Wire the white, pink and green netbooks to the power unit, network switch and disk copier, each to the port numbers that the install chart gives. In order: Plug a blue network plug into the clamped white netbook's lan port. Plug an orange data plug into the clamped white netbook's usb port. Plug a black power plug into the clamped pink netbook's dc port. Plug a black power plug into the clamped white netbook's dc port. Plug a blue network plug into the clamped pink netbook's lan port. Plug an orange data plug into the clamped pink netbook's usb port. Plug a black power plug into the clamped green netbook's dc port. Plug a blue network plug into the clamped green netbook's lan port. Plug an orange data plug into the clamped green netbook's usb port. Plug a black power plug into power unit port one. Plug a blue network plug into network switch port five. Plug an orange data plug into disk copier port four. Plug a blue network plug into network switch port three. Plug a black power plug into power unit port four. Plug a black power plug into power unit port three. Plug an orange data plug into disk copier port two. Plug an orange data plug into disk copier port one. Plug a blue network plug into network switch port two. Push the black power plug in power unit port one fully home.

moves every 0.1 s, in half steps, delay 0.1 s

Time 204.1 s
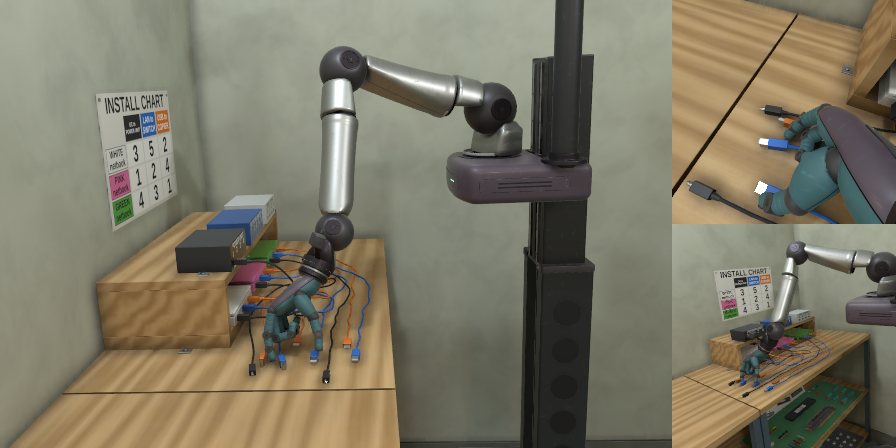C512 R477612517515585450402517500048t515503624i515591626m506543574r490540566l478539559e507488588

R476494504
R486480502
R496468503
R504462501
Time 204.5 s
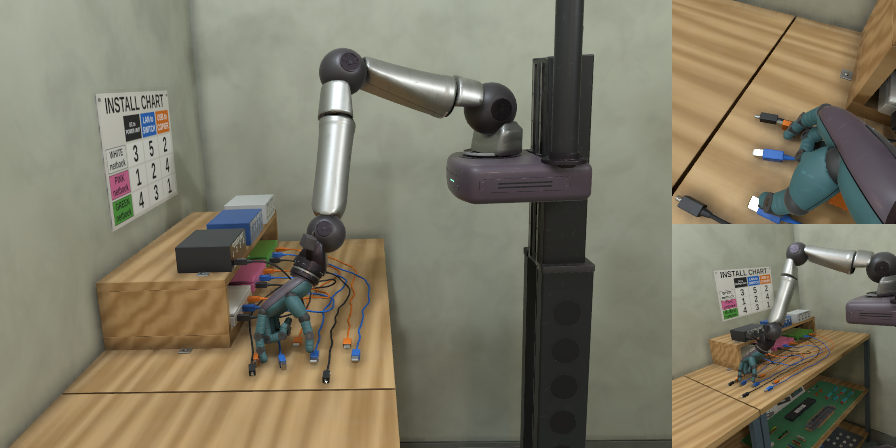C512 R473612517515585450401517501048t515503624i515590626m506544574r490540566l478539559e507488587

R506468501
hold
hold
hold
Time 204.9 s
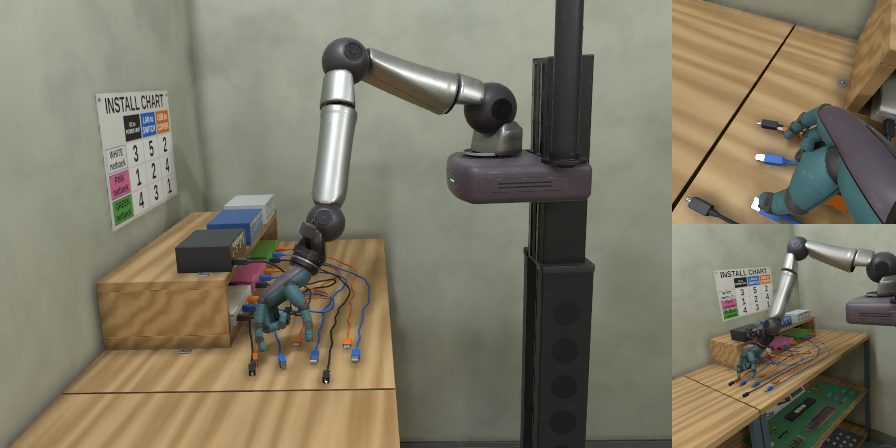C512 R473606517515585450401517501048t515503624i515590626m506544574r490540566l478539559e509483587

R501500506500498502500t500501499i500498497
R498500510499494506500t501508493i500489484
R495502517500488510500t501512484i501489482
R493504521500486512500t500510484i501491486
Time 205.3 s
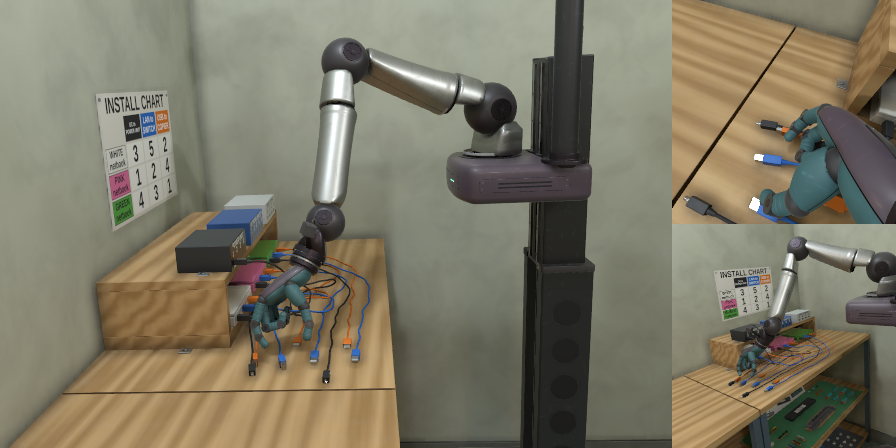C512 R473607517514586450401515499038t516509621i515581616m506544574r490540566l478539559e509483588

R493504523500484514500t500508489i501491496
R492504524500482516500t500510496i501489500
R491504522500482516500t501511499i500495500
R491504522500484514500i501495499
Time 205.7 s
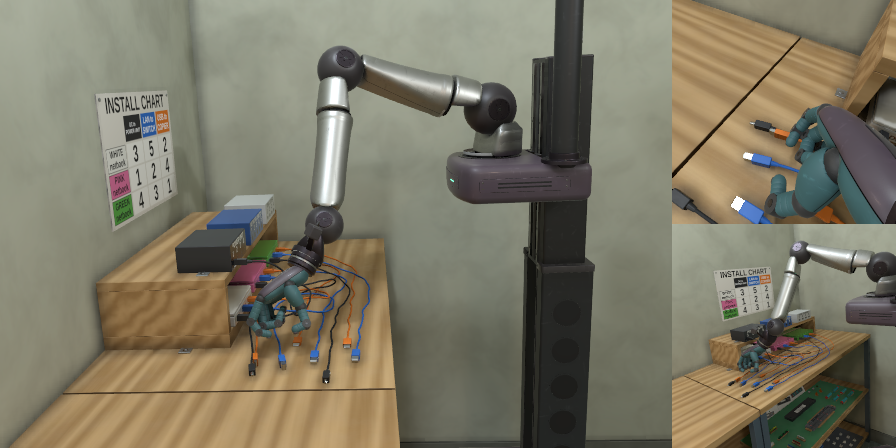C512 R471608521512587452401507489019t516522607i517569608m506544574r490540566l478539559e506487595

R495502517498488512500t500503498i501493497m500500499r500500499l501500499
R498502512499490508500t500496499i500497500m499500500r501500500l501500500
R499500508t500499500r501500500
Rt500501500i500498500r500500501
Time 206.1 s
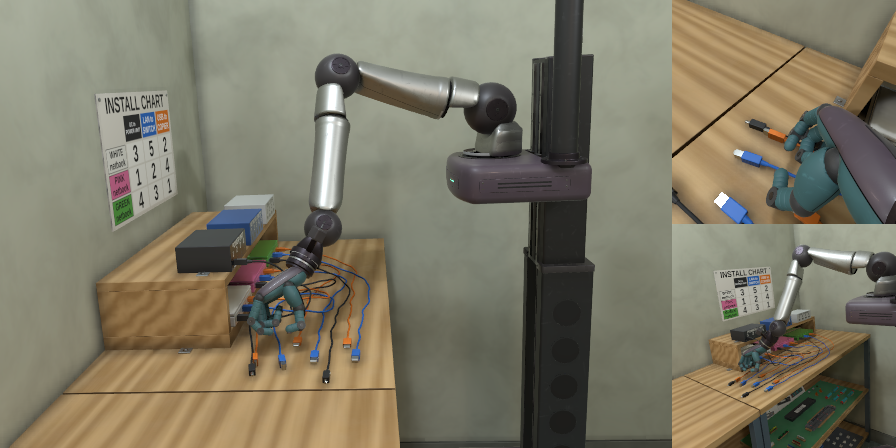C512 R470608524510588453402501482014t517525606i518565607m506543574r490540566l479539559e505491602

Rt501514496i502487494m500500498r499500498l500501498
Rt501502500i500501500m501500500r499500500l500500501
Rl500500501
Rt500495502r500500501
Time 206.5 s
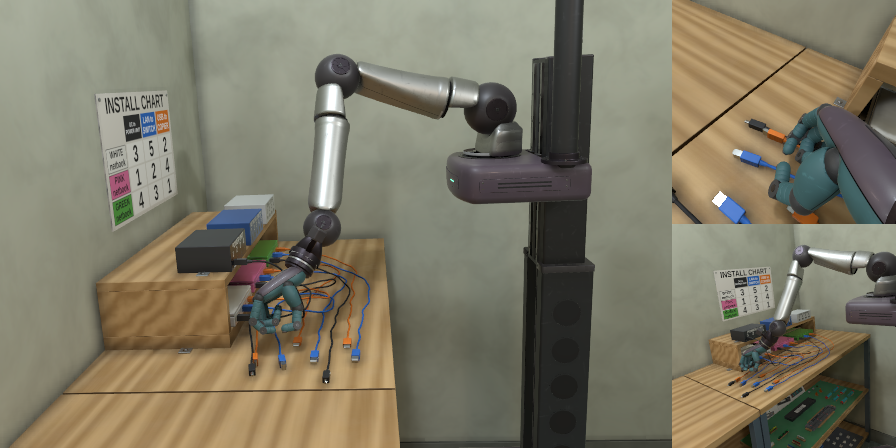C512 R470608524510588453402501481005t518532605i518561606m506543573r490540565l479539559e505491603

hold
hold
R504506489
R507514477
R510524462
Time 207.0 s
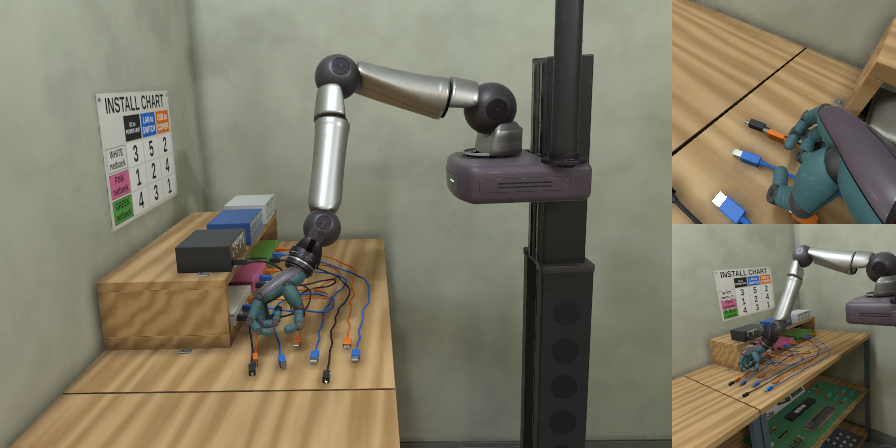C512 R470609523510588453402501481011t518528606i518566607m507543574r490540566l479539560e505491602

R511530454
R512532458e495540468
R509532468e496538474
R506526485e496532488
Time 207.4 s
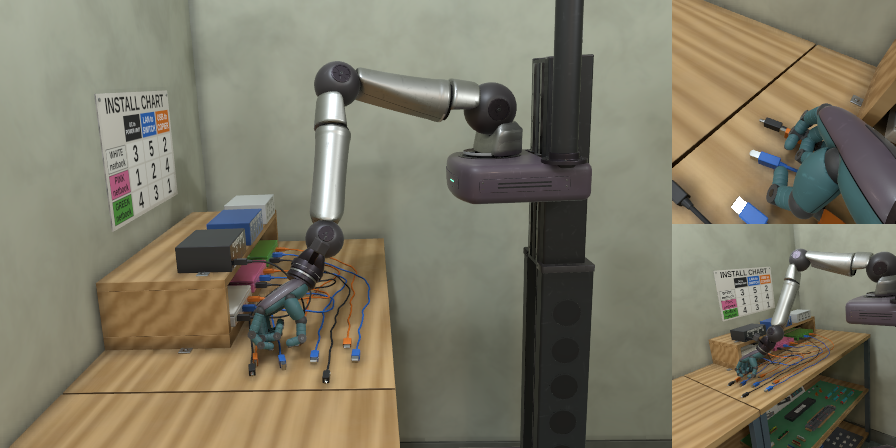C512 R471613516510588453402501481011t518528606i518566607m507543574r490540566l479539560e504496596

R503522493498500502500e497528492
hold
R502506502
hold
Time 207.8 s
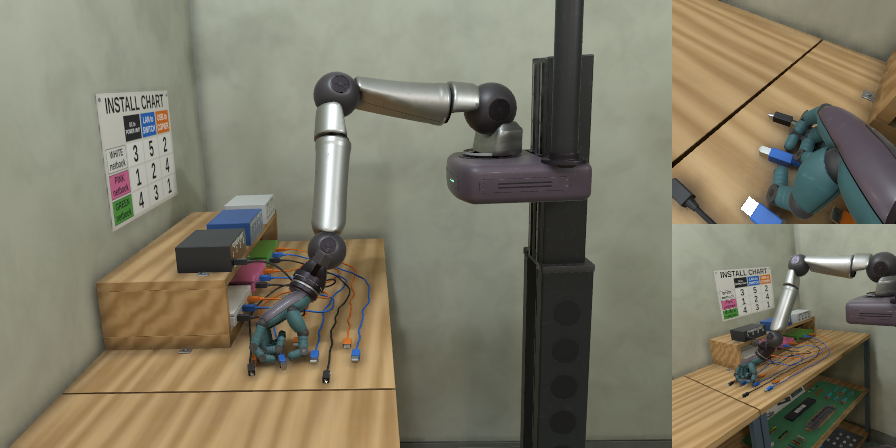C512 R472618514509588453402500481011t518528606i518566607m507543574r490540566l479539560e503501594

hold
Rt500505500i500496500
hold
Ri500495500
Ri501495500
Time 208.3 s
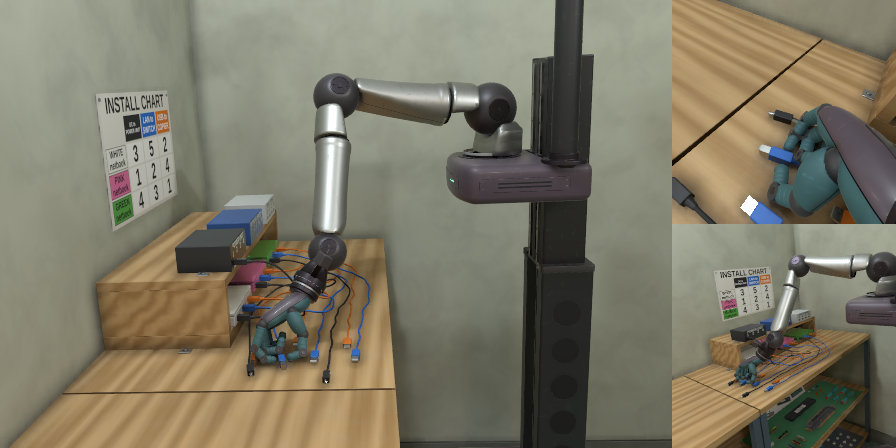C512 R472618514509587452402500481006t517532606i518563607m507543574r490540566l479539560e503501594

Rt500501500i501495500
Rt500499500i501495500
Rt500498500i500499500
Rt501505497i501494497m500500499r500500499l500500499
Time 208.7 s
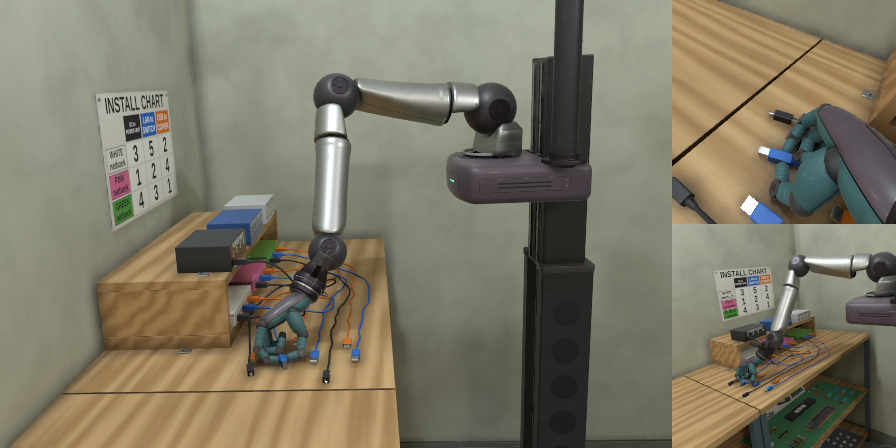C512 R472618514509587452402500481002t517533606i519558608m507543574r490540566l479539560e503501594

Rt501513494i502489493m500500497r500500497l500500497
Rt502518491i503485490l501500497
Rm500500497r500500497
Ri503484490m500500497r500500497l501501497
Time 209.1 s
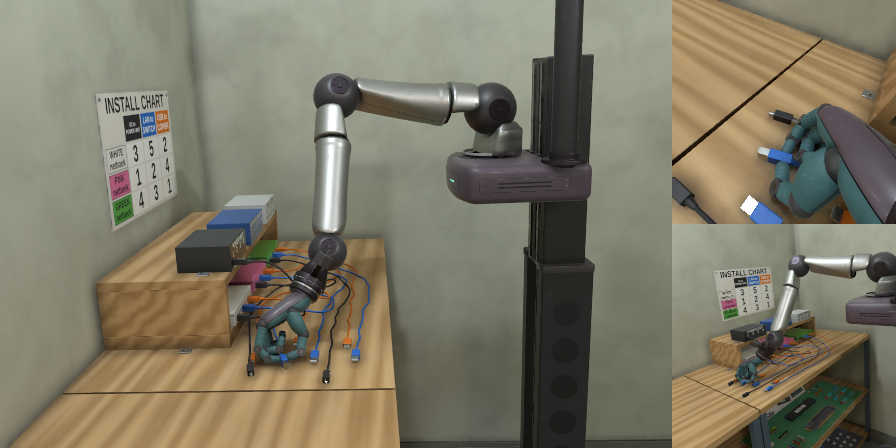C512 R472618514509587452402500481001t518534606i519557608m507543571r490540564l479539557e503501594

R502492502m500500497
R502480502m500500497r500500497
R503466504500502500500m500500497r500501497l500500498
R502452512500506498500
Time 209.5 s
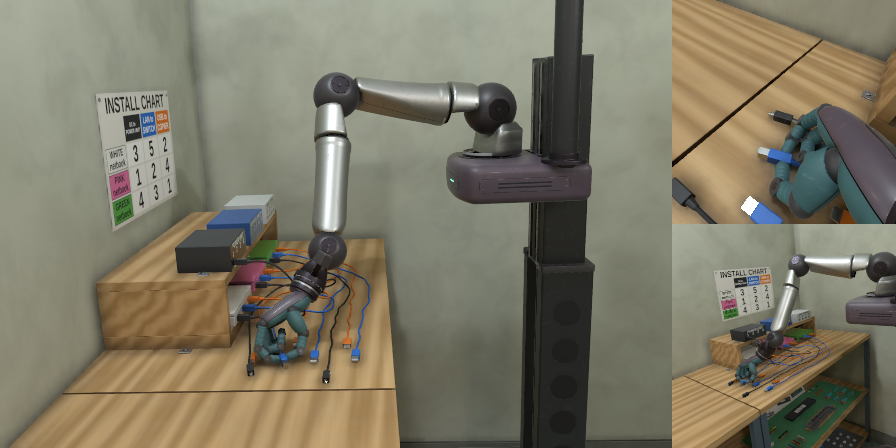C512 R472617514509587452402500481001t518534606i519557608m507544568r490540561l479540555e503500594

R504440524500514498500t502517490m500500497r500501497l500500498
R505428544497524496500
R507420560497534496500
R509416571497540494500m500501498r500501499l500501499
